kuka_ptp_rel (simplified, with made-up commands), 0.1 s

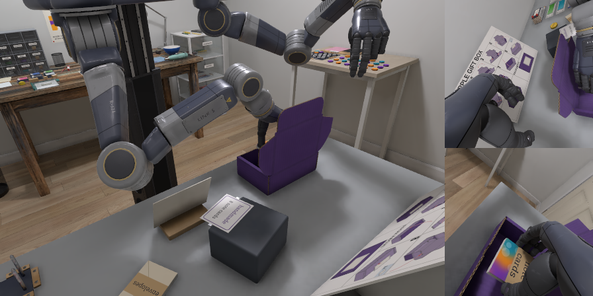R joints 22 44 -71 102 52 -74 -10, 396 65 87, 1 2 -100, 28 96 2, 60, tips 16 8 124, 21 83 125, 4 83 125, -13 83 122, -28 80 110. L joints 40 72 -40 79 83 -100 -36, 534 203 281, 3 -5 -100, -42 91 -6, 50, tips 15 -14 125, 23 -79 126, 6 -79 125, -10 -40 66, -22 -39 60. Torso joints 566. Base. Camera 723 -543 473, -56 66 -50, 78 62 -5

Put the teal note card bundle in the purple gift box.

R: PTP_REL {A1 0.32, A2 -1.23, A3 -0.75, A4 -1.85, A5 -0.25, A6 1.58, A7 -2.21}
R: GRIP(45.5)
L: GRIP(49.5)
